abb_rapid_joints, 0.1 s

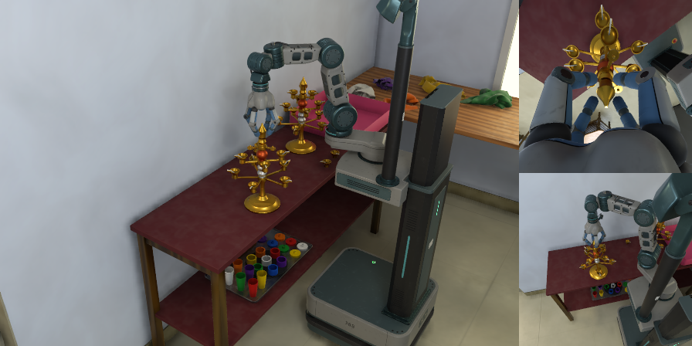R joints -17 -32 6 91 -30 82 -105, 396 347 341, -6 4 -100, -100 -8 6, 46, tips 0 -32 157, 31 0 157, 0 33 157, -33 0 157. Torso joints 594. Base. Camera -702 1896 1273, 50 -70 -51, -81 -58 0
MoveAbsJ [-17.4,-32.3,6.4,91.0,-30.4,81.9,-104.8], vmax, fine, tool0;
g_MoveTo 46.0;
Set_thumb [0.0,-32.0,156.9];
Set_index [31.5,0.0,157.2];
Set_middle [0.0,33.1,157.1];
Set_ring [-32.8,0.0,157.1];
Set_torso [593.9];
Set_base [0.0,0.0,0.0];

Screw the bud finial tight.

MoveAbsJ [-17.3,-32.4,6.6,90.9,-30.6,82.0,-105.3], vmax, fine, tool0;
g_MoveTo 45.2;
Set_index [31.8,0.0,157.1];
Set_middle [0.0,31.9,157.5];
Set_ring [-32.2,0.0,157.1];
